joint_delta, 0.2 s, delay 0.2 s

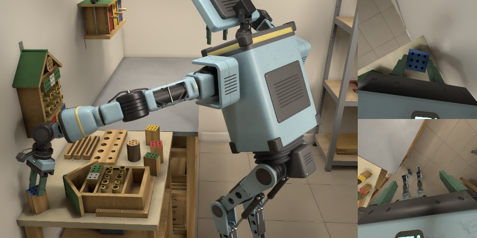R joints 130 37 -66 110 -65 116 -99, 399 -166 1175, 0 0 -100, 0 -100 0, 110. L joints 108 84 -109 36 -85 60 -132, 280 903 867, -3 35 -94, 100 5 -2, 50. Torso joints 419. Base. Camera -837 1251 1665, 66 -61 -45, -68 -73 -1

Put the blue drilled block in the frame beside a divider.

R500501500501500500500500 L537516519520451532507490
